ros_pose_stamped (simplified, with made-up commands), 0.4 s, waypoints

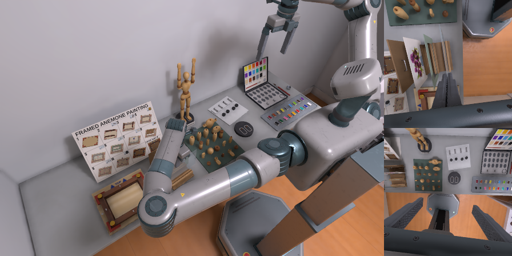R 442 -22 600, 0 0 -100, 0 -100 0, 128. L 347 480 204, 0 0 -100, -98 -21 0, 1. Base. Camera -166 722 1132, 55 -34 -76, -47 -88 5
right_pose: {position: {x: 0.4419, y: -0.0215, z: 0.6005}, orientation: {x: 1.000, y: 0.000, z: -0.002, w: 0.001}}
right_gripper: {position: 0.1280}
left_pose: {position: {x: 0.3468, y: 0.4804, z: 0.2040}, orientation: {x: 0.777, y: -0.629, z: 0.000, w: 0.001}}
left_gripper: {position: 0.0010}
base: {forward: 0.0000, left: 0.0000, turn_left: 0.000}

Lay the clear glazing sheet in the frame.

right_pose: {position: {x: 0.4420, y: -0.0249, z: 0.6004}, orientation: {x: 1.000, y: 0.000, z: -0.002, w: -0.001}}
left_pose: {position: {x: 0.3470, y: 0.4780, z: 0.2052}, orientation: {x: 0.778, y: -0.629, z: 0.000, w: 0.001}}
left_gripper: {position: 0.0000}
base: {forward: -0.0044, left: 0.0285, turn_left: 0.000}
